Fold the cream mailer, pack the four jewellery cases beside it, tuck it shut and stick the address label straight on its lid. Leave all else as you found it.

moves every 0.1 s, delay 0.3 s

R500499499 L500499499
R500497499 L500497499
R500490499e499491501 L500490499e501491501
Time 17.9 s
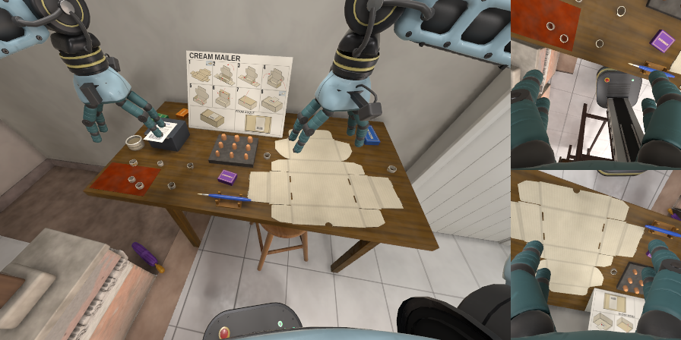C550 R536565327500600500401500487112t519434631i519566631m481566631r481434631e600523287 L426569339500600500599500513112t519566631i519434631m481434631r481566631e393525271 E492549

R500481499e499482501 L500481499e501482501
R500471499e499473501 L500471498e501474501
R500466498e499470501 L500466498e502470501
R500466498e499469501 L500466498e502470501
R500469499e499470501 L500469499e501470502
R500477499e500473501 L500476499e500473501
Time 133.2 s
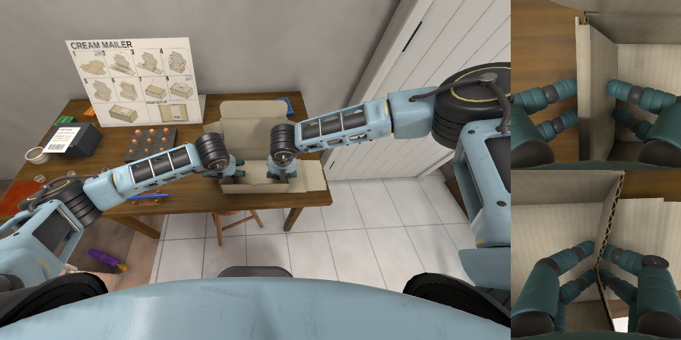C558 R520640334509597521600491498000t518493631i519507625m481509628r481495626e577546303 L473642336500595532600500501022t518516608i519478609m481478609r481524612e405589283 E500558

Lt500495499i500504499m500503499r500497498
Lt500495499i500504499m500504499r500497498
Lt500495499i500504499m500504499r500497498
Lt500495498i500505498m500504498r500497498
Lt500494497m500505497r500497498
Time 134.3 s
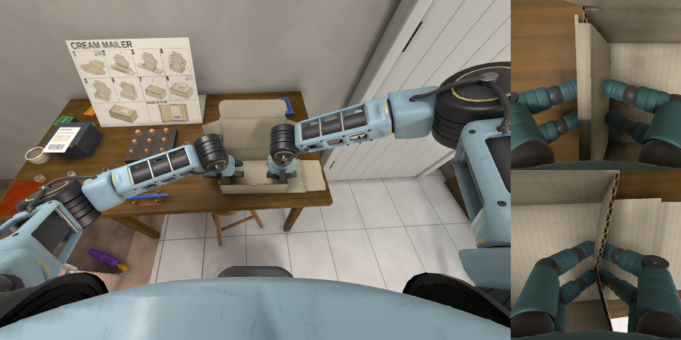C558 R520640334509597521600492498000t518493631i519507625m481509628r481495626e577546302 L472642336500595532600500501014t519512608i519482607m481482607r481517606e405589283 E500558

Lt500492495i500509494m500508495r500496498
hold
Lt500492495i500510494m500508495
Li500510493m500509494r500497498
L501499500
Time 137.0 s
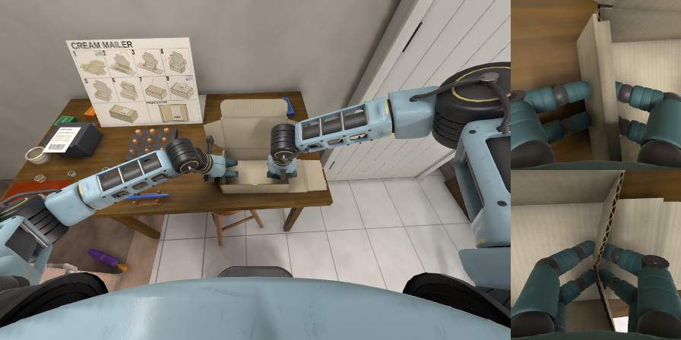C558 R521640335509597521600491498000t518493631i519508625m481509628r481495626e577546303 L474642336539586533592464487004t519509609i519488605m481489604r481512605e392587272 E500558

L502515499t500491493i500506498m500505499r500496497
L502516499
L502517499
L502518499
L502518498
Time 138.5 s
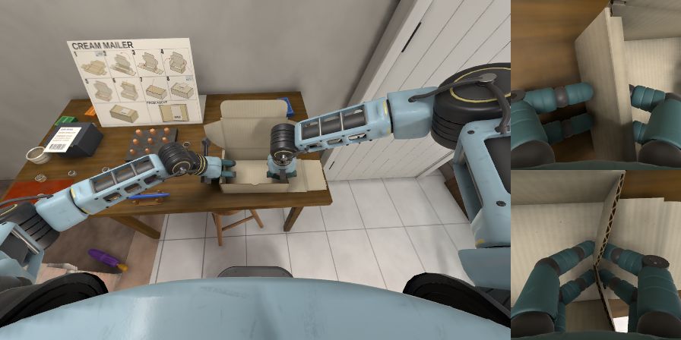C558 R520640335509597521600491498000t518493631i519508625m481509628r481495626e577546304 L474644337546583532589457484004t519510610i519490602m481490602r481514605e391587271 E500558

L500494499497493519500t500507500i500494501m500494501r500506501
L500493498495492521500t500516502i500481511m500481511r500517510
L500494496494493520500t500524509i500470523m500471522r500523519
L500496494494494518500t500518509i500476519m500476519r500514510
L501498492493495516500t500512507i500488507m500488507r500510505
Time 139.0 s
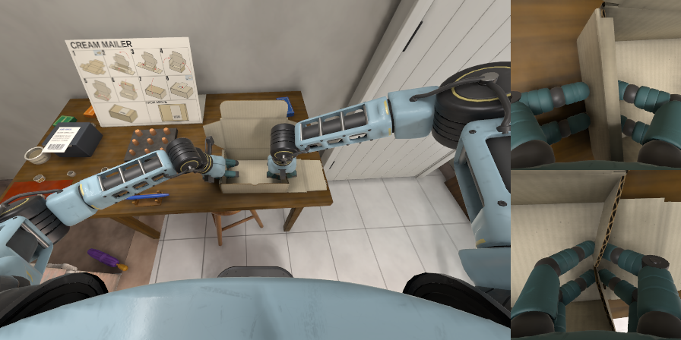C558 R520640334509597521600491498000t518493631i519508625m481509628r481495627e577546302 L473643336528591531596473491019t519518610i519483605m481483605r481520608e396587275 E500558

L501500490493496515500m500494500r500504500
L501500490492497513500m500496498
L502498490492497512500m500499499
L503497491492497511500
L504498491491498510500
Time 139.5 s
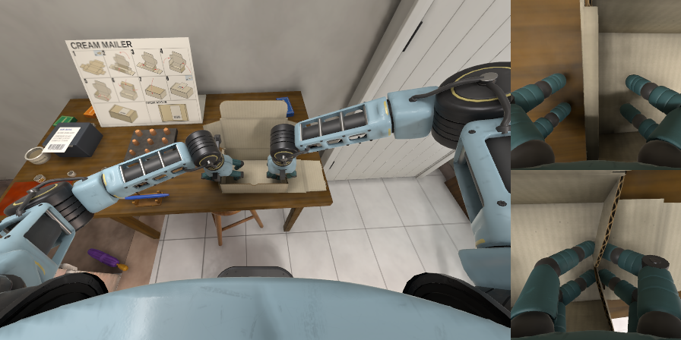C558 R520640334509597521600491498000t518493631i519508625m481509628r481495627e577546302 L473642333506597524600494499060t519538620i519462621m481462620r481537620e403588282 E500558

L504498491491498509500
L505498491491499508500
L505502492491499507500
L505507494492500506500
L505512496493500504500
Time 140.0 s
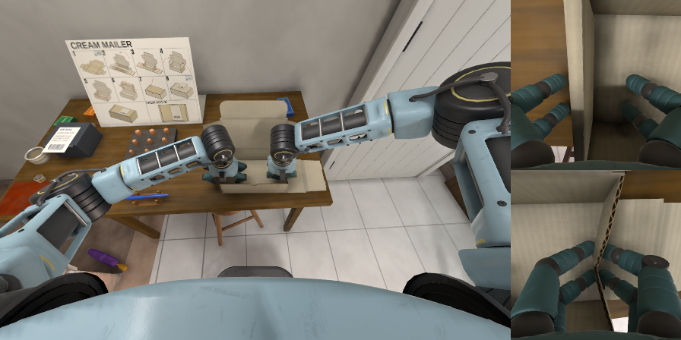C558 R520640334509597521600491498000t518493631i519508625m481509628r481495627e577546302 L474641329492599512600508502060t519538620i519462620m481462620r481538620e410588287 E500558

L504515498495500502500
L503513498
Lr500503502
L499510498499500501500r500505503
Lr500507503
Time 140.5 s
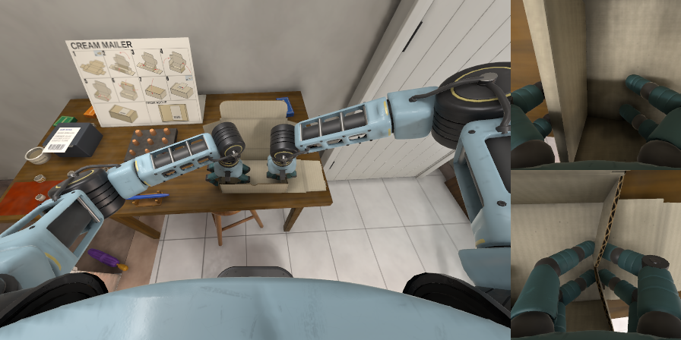C558 R520640334509597521600491498000t518493631i519508625m481509628r481495627e577546303 L476644329489599504599511502058t519536619i519462620m481462620r481534618e415589289 E500558

Lt500504502r500508504
Lr500509504
Rt500490500i500508501m500504499r500491502 Lt500505502r500510504
Rt500491498i500505498m500505498r500493500 Lt500505502r500511505
Rt500492497i500505498m500505498r500494499 Lr500512505
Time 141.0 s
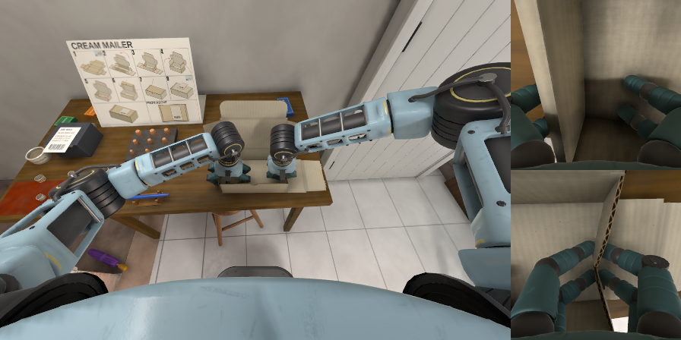C558 R520640335509597521600491498000t518493631i519508625m481509628r481495627e577546303 L476644329490599504600510502057t519536619i519462620m481462620r481533618e415589289 E500558

Rt500488499i500506499m500505498r500493500 Lt500505502r500513505
Rt500492501i500509501m500508500r500491501 Lt500505502r500514505
Rt500496502i500510502m500509501r500490502 L500510498t500506502
Lr500515504
Rt500501501i500504502m500504502 Lr500516504
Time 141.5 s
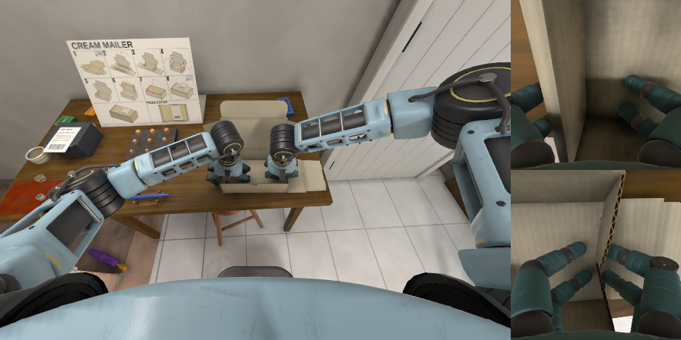C558 R520640335509597521600491498022t518478629i519516624m481516625r481485627e577546303 L476643329491600503600509502059t519537620i519462620m481462620r481534619e415589289 E500558

Ri500499503m500500503r500498502
Ri500497502m500498502 Lr500517504
Ri500498502m500500502r500500502 Lr500518504
Ri500501502r500500502 Lt500506501
Rm500501501r500500502 Lr500519504
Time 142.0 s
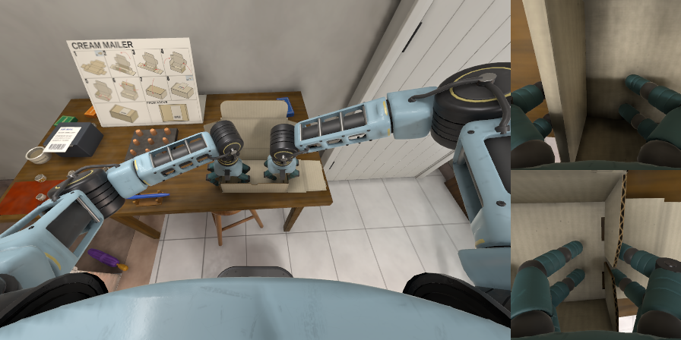C558 R520640335509597521600491498028t518478631i519522627m481522629r481479629e577546303 L476643329491600503600509502059t519537620i519462620m481462620r481535619e415589290 E500558

Rr500499502
Rr500497502 Lr500520504
Rr500495502
Rt501490498i500510497m500510497r500485497 Lr500521503
R504502500501500501500t501492486i500505483m500505483r500492482 Lr500522503
R506502499501499503500t500495482m500504483
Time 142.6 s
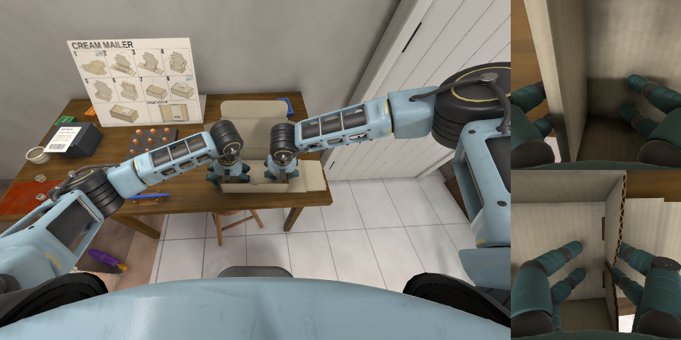C558 R520640335509597521600492498029t518478631i519523629m481523630r481479631e577546303 L476643330491600503600509502060t519539620i519462620m481462620r481535620e415589290 E500558

R510501499502499504500t500498490i500503494m500503494r500497493 Lt500504501r500523503
R513501499502499505500t499499498i500497498m500497498r500503498
R514502499502499506500t499499499i500502499m500502499r500498499
R514502499502499506500t500505496i500491494m500491494r500508494 Lt500503501r500523503
R510502499t500501495i500501496m500501495r500500495
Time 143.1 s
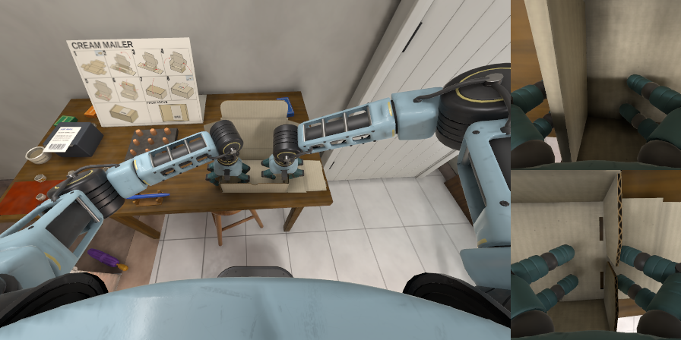C558 R522640335506597522600494498042t519471616i519529617m481529617r481471617e581546302 L476643329491600503600509501061t518539620i519462620m481462620r481536620e415589290 E500558

R506498499t500503498i500495497m500495497r500504497 Lr500524502
R503483499t500498500i500504500m500504500r500496500
R503466500500499501500t500499500i500503500m500503500r500497500 Lt500502500
R510454500499498505500 Lr500525502
R519453499497497512500r500499499
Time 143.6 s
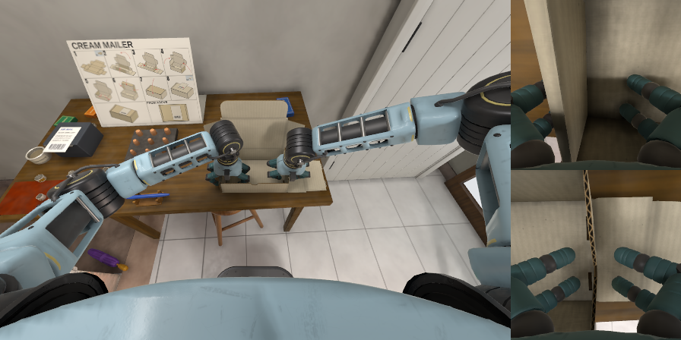C558 R526640334500597524600500499035t518473613i519525613m481525613r481475613e586545300 L476643329491600503600509501061t518539620i519462620m481462620r481536620e415589290 E500558

R535463498495496521500
R547476497493494530500 Lr500525502
R556489497491492535500 Lt501501501
R559499498489491537500 Lt501500501
R556509500487488536500
